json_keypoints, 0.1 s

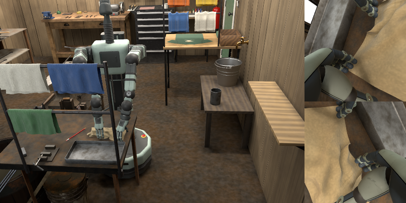R 551 -26 753, -40 -4 -92, 91 10 -40, 81, tips 12 -10 103, 18 88 104, 3 91 106, -11 89 102. L 591 114 742, -19 13 -97, -81 54 23, 70, tips 12 2 105, 18 -81 105, 4 -80 105, -11 -81 103. Base. Camera 1969 364 1724, -88 -3 -47, -1 100 -4
{"right": {"points": [598.9, -20.6, 863.3, 505.6, -31.0, 773.1, 597.3, -20.6, 733.2], "thumb": [12.4, -10.0, 103.4], "index": [17.8, 88.1, 104.4], "middle": [3.4, 90.6, 105.8], "ring": [-11.0, 88.5, 102.4]}, "left": {"points": [613.8, 98.3, 858.7, 554.4, 138.3, 752.4, 627.2, 90.1, 731.5], "thumb": [12.1, 1.8, 104.5], "index": [17.8, -80.9, 105.0], "middle": [3.7, -80.4, 105.2], "ring": [-11.0, -80.7, 102.6]}, "base": [0.0, 0.0, 0.000]}

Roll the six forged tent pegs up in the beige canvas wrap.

{"right": {"points": [599.5, -20.6, 868.0, 505.6, -30.9, 778.5, 597.1, -20.7, 738.0], "thumb": [12.5, -10.0, 103.4], "index": [17.8, 87.9, 104.4], "middle": [3.4, 93.1, 104.9], "ring": [-11.0, 88.7, 102.4]}, "left": {"points": [613.7, 98.3, 855.4, 552.6, 138.9, 750.1, 626.1, 90.3, 727.9], "thumb": [12.2, 1.7, 104.5], "index": [17.9, -80.5, 105.7], "middle": [3.3, -83.0, 105.8], "ring": [-10.9, -80.9, 102.6]}}
